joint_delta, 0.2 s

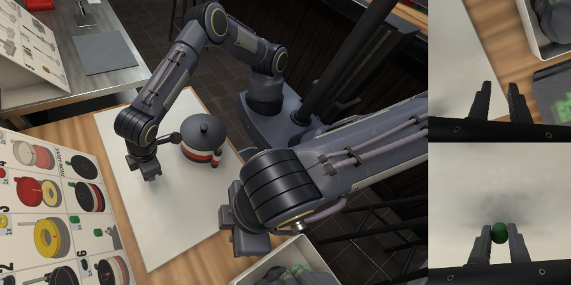R joints -13 63 14 56 -33 71 34, 605 -23 51, 0 0 -100, 0 100 0, 21. L joints -5 26 -1 80 -20 77 -18, 509 244 201, 0 0 -100, 46 89 0, 22. Torso joints 477. Base. Camera 641 274 631, -38 -44 -81, -86 49 13

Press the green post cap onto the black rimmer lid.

R474413504625512482556480
